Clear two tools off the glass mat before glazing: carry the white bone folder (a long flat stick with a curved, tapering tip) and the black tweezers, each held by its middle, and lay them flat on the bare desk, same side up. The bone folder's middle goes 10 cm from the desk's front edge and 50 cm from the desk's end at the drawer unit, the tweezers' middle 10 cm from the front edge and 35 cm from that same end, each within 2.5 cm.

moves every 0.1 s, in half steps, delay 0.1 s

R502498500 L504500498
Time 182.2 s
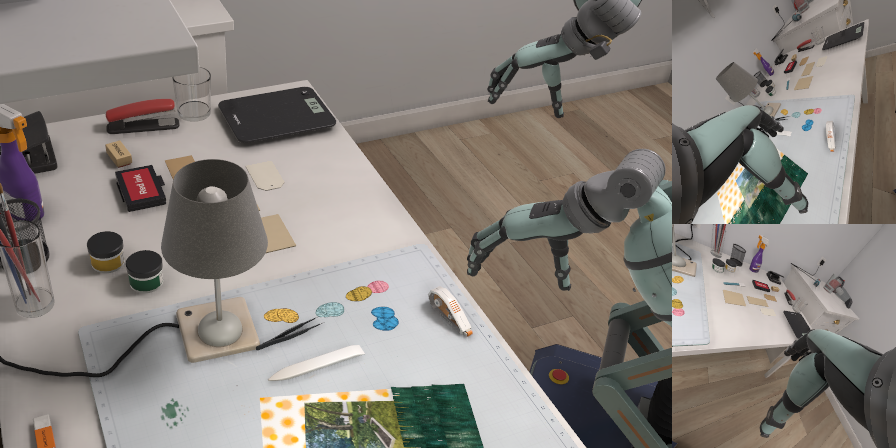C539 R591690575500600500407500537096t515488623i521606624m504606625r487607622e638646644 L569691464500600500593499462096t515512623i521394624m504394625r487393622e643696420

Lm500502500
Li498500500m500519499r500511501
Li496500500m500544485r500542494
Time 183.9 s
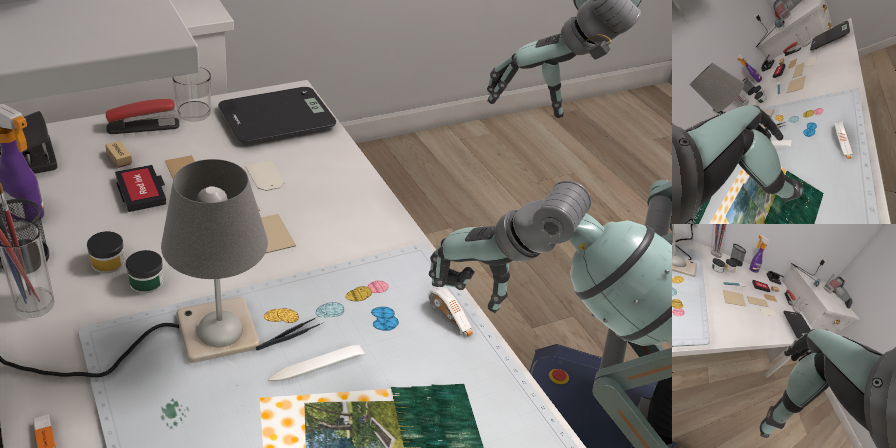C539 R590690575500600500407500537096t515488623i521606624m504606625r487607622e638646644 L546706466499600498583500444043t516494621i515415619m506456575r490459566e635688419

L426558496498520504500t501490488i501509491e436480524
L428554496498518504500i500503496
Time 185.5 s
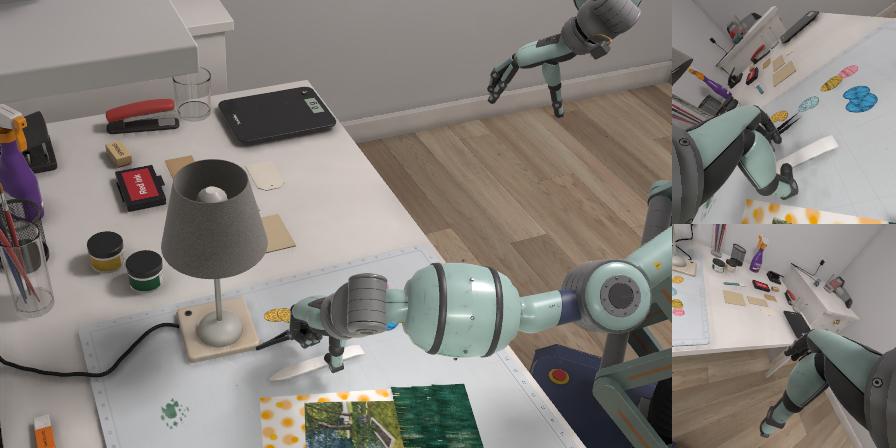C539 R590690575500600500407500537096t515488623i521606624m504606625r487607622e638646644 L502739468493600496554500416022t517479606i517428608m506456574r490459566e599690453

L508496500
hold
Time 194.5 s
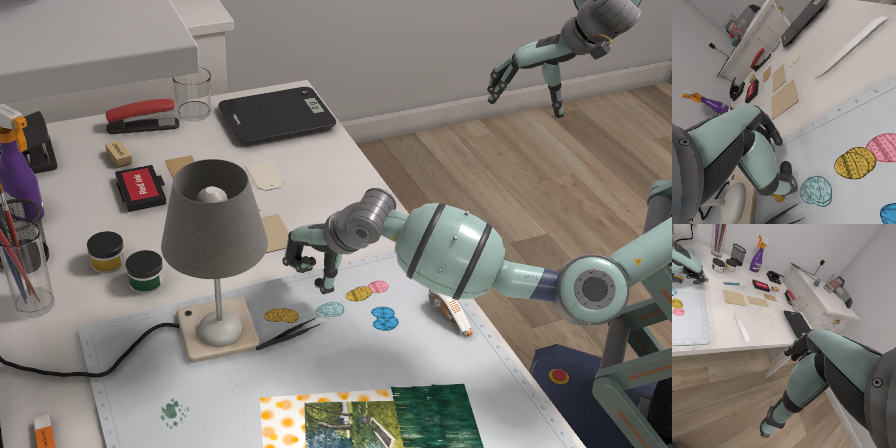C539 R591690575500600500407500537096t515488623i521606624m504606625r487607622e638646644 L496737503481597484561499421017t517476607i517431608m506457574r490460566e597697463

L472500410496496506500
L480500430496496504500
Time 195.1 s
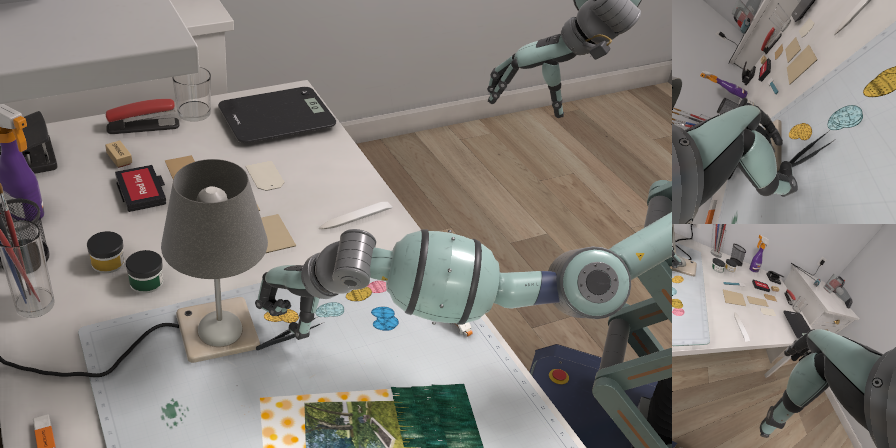C539 R591690575500600500407500537096t515488623i521606624m504606625r487607622e638646644 L487738481477595481564500423017t517476607i517431608m506457574r490460566e595692461

hold
L510514500
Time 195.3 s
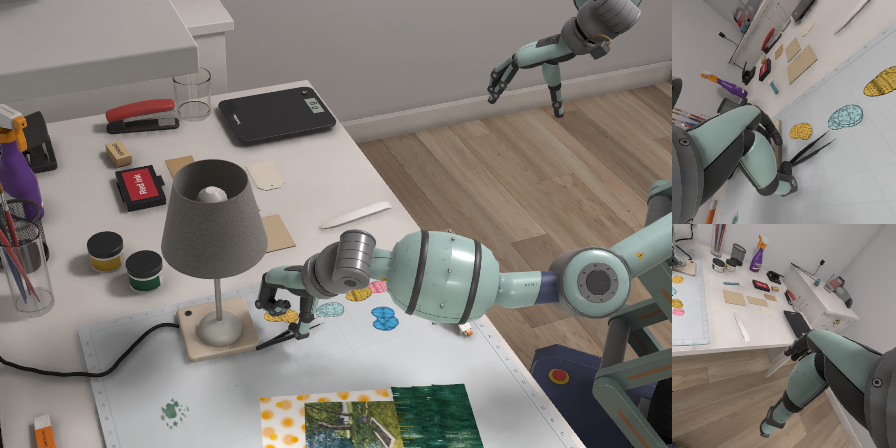C539 R591690575500600500407500537096t515488623i521606624m504606625r487607622e638646644 L487737481476595481563500423017t517476607i517431608m506457574r490460566e595692461

L512530500502500496500
L514536500504500496500
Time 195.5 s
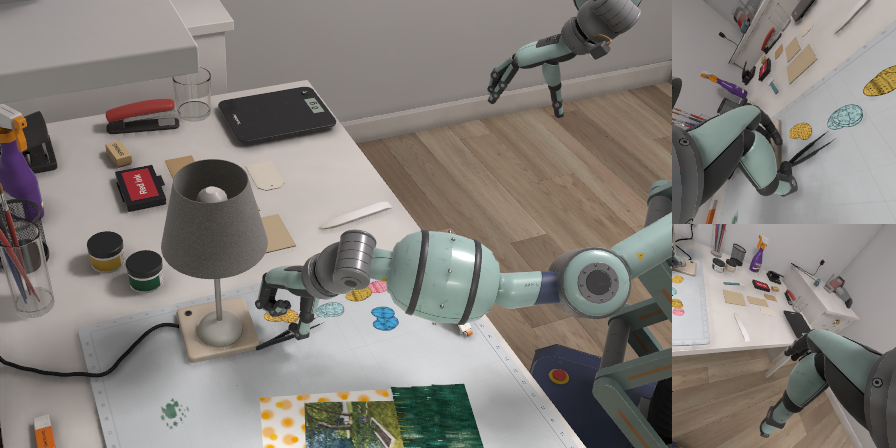C539 R591690575500600500407500537096t515488623i521606624m504606625r487607622e638646644 L488738481476595481564500423017t517476607i517431608m506457574r490460566e595692461

L512528500504500496500
L512524498
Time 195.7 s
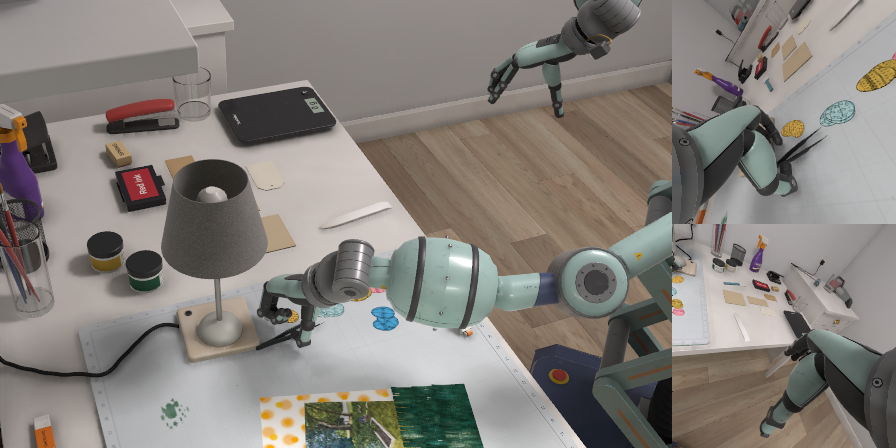C539 R591690575500600500407500537096t515488623i521606624m504606625r487607622e638646644 L489744481479596482563500423017t517476607i517431608m506457574r490460566e595693463

L512516500502500498500
L514514500502500498500
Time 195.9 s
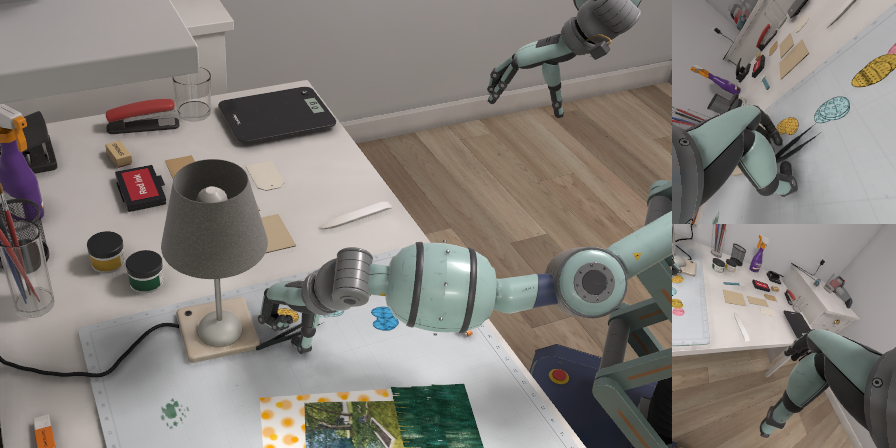C539 R591690575500600500407500537096t515488623i521606624m504606625r487607622e638646644 L489745481479596483563500423016t516475606i517431607m506457574r490460566e595693464

Li500499501
L510512500t502500501
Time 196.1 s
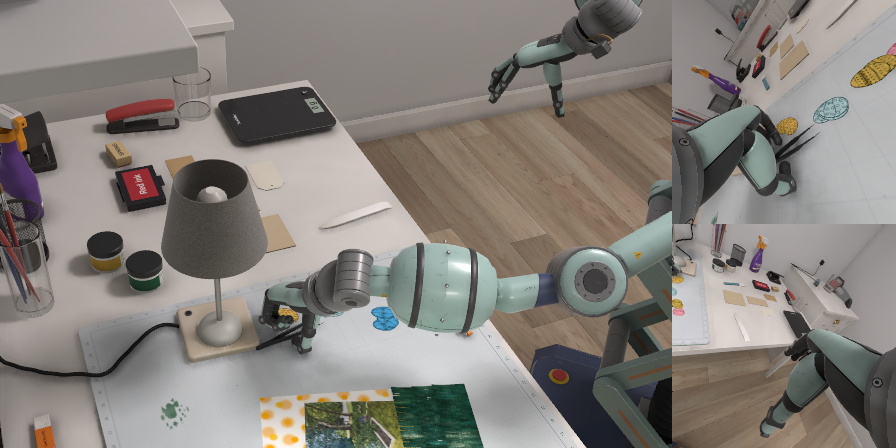C539 R591690575500600500407500537096t515488623i521606624m504606625r487607622e638646644 L489745481479597484563501423016t515475606i517432607m506457574r490460566e595693464

Lt502501501
Lt502499501i500500502
L510508500t502496500i500504501
L510504500t502496501
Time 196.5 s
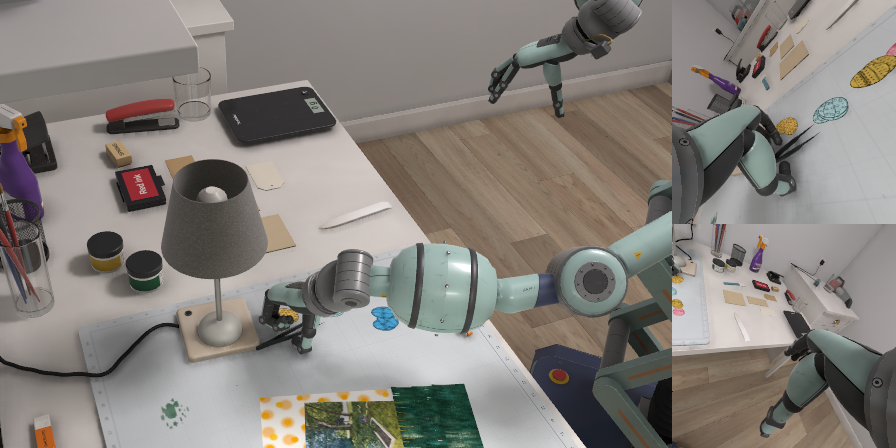C539 R591690575500600500407500537096t515488623i521606624m504606625r487607622e638646644 L489745481480597484563500423015t516475606i517432607m506457574r490460566e595693464

Li500504501
Lt501498501i501504501
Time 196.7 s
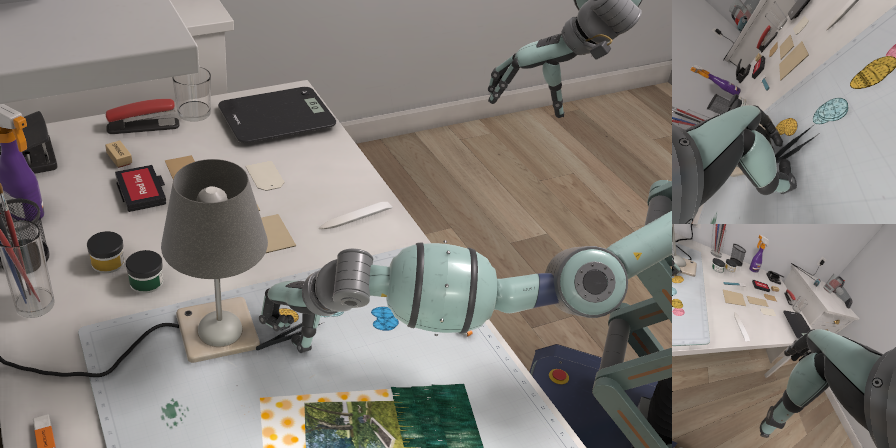C539 R591690575500600500407500537096t515488623i521606624m504606625r487607622e638646644 L489745481480597484563500422011t517472606i518435607m506457574r490460566e595693463

Lt501498500i501504501
Lt500498500i500504501
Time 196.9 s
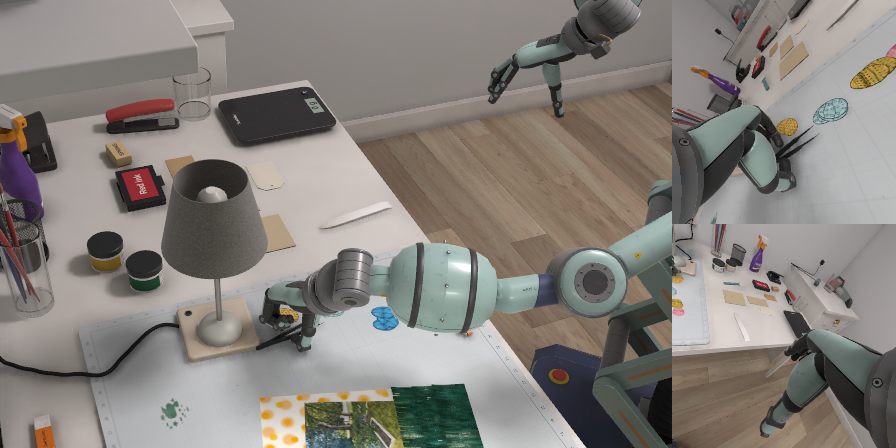C539 R591690575500600500407500537096t515488623i521606624m504606625r487607622e638646644 L489745481480597484563500422009t517471606i518437607m506457574r490460566e595693463

Lt500497500i500504501
Lt500497500i500504501
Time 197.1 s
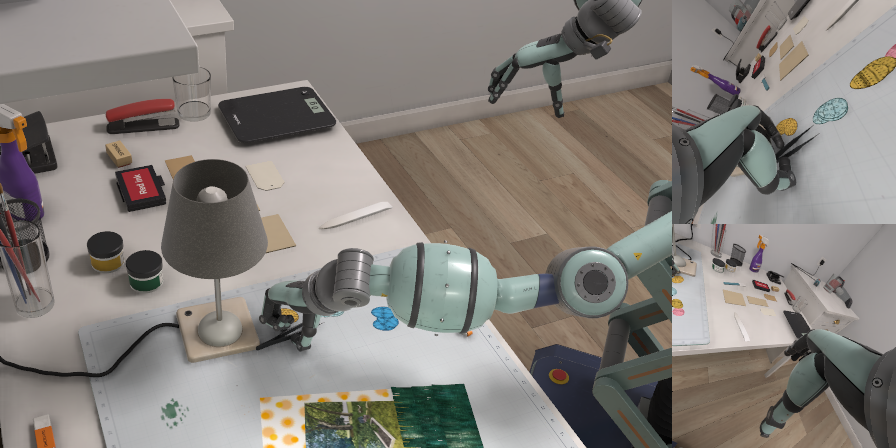C539 R591690575500600500407500537096t515488623i521606624m504606625r487607622e638646644 L489745481480597484563500422006t517469606i518439607m506457574r490460566e595693463

Lt500497500i500504501
Lt500497500i500504501
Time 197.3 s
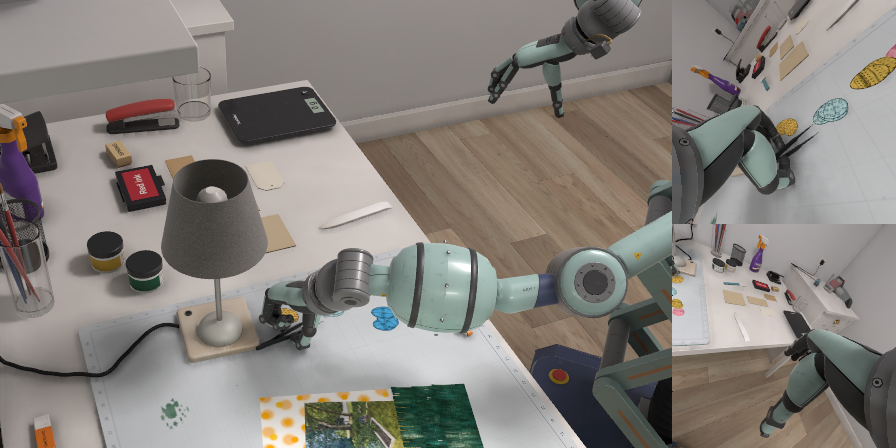C539 R591690575500600500407500537096t515488623i521606624m504606625r487607622e638646644 L489745482480597484563500422003t517467606i518442607m506457574r490460566e595693463

Lt500499500i500500501
Lt500499499i500501499r500500499
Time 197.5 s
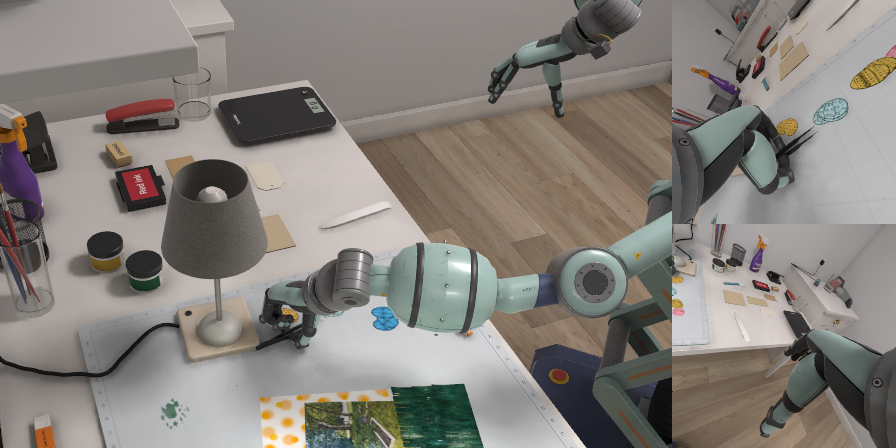C539 R591690575500600500407500537096t515488623i521606624m504606625r487607622e638646644 L489745482480597484563500422001t517466606i519443607m506457574r490460566e595693463

Lt501496498i501504498m500500497r500500497
Lt501495497i501506497
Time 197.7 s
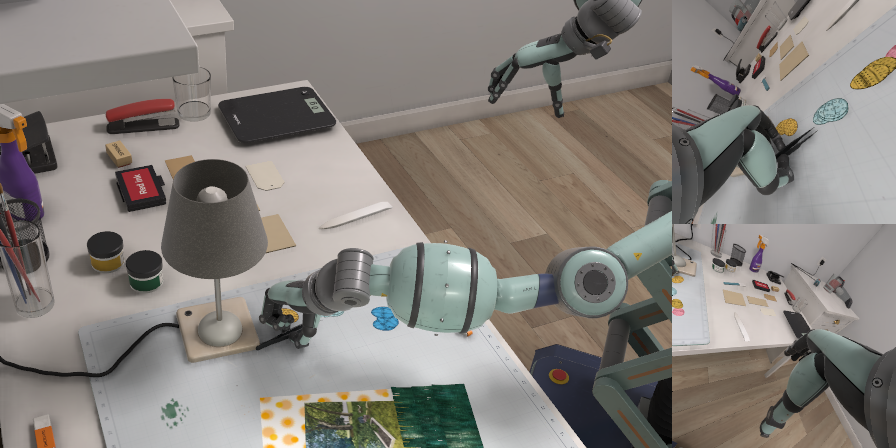C539 R591690575500600500407500537096t515488623i521606624m504606625r487607622e638646644 L489745481480597484563500423000t517465606i519443607m506457574r490460566e595693463

Lm500500497r500500497
Lt501495498i501505499m500500497r500500497
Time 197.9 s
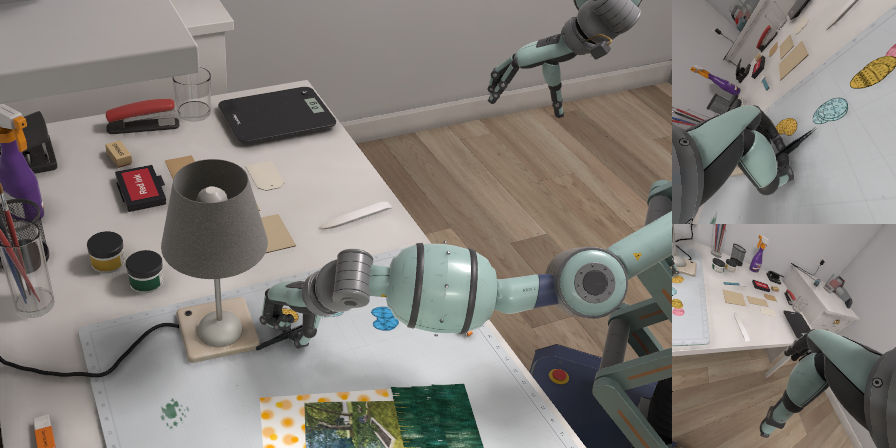C539 R591690575500600500407500537096t515488623i521606624m504606625r487607622e638646644 L489745481480597484563500422000t518464605i519445606m506457571r490460563e595693463

Lm500500497
Lt500494498i501506499m500500497r500500497
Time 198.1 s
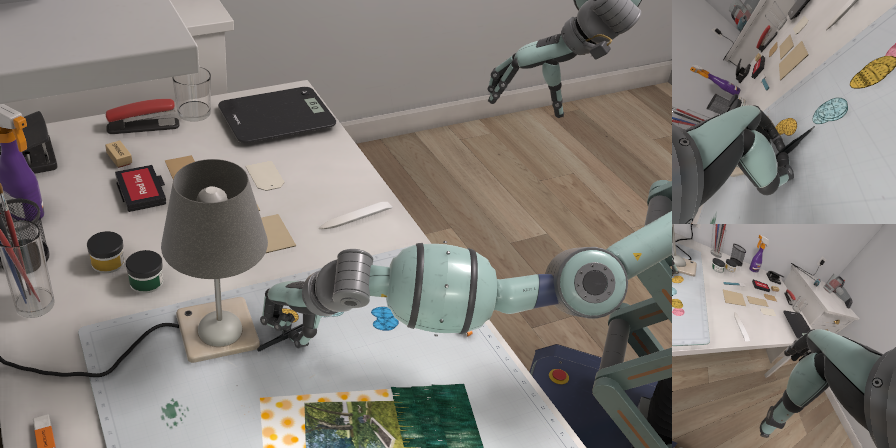C539 R591690575500600500407500537096t515488623i521606624m504606625r487607622e638646644 L489745481480597484563500423000t518464605i519446606m506457569r490460561e595693463

Li501506498m500500497
L510500498t500493497m500500497r500499497
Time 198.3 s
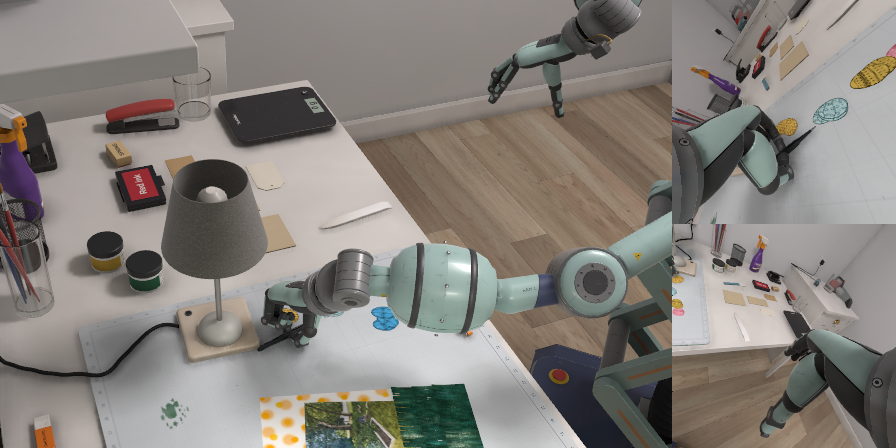C539 R591690575500600500407500537096t515488623i521606624m504606625r487607622e638646644 L489745482480597484563500423000t518464605i519446607m506457568r490460560e595693463

L508494498m500500497r500499497
L508488498
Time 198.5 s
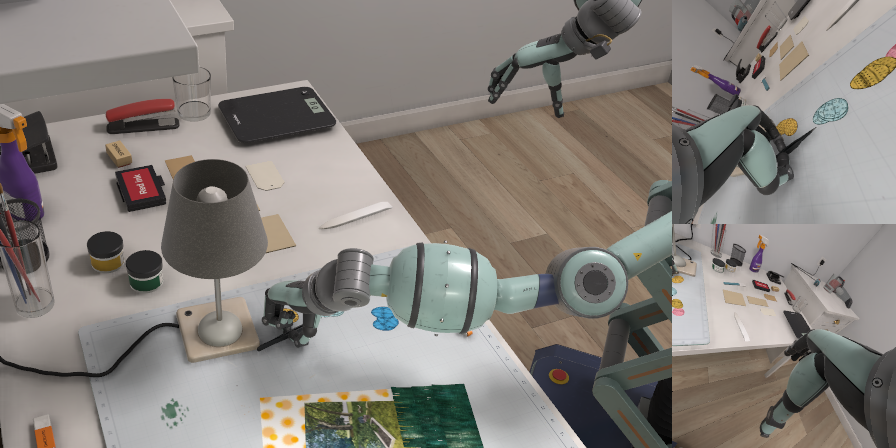C539 R591690575500600500407500537096t515488623i521606624m504606625r487607622e638646644 L489745481480597484563500423000t518463605i520446607m506457566r490459558e595693463

L508478498t501494497m500499498r500499498
L508470498t501497499i500504498
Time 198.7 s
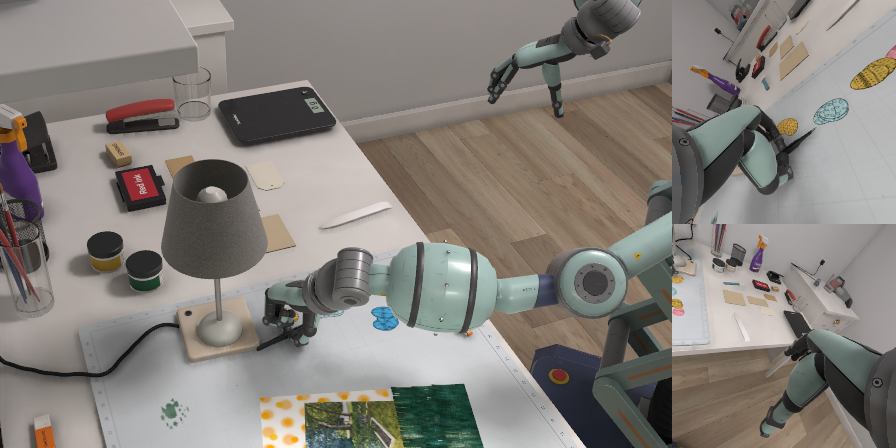C539 R590690575500600500407500537096t515488623i521606624m504606625r487607622e638646644 L489744481480597484563500423000t518463606i520446607m506456564r490459557e595693462

L508468498i500503499r500499500
L506470500t500498499m500500501
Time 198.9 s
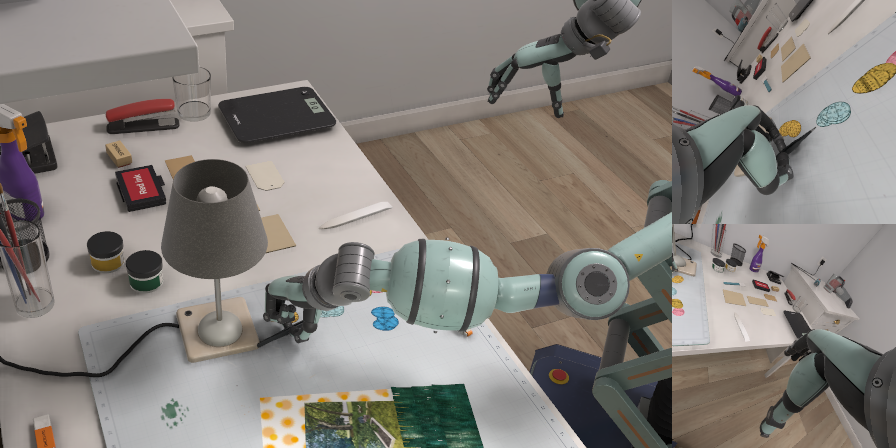C539 R591690575500600500407500537096t515488623i521606624m504606625r487607622e638646644 L490742481480597484563500423000t518463606i520446607m506456563r490458556e595693462

L506474500t500497499r500500502
hold
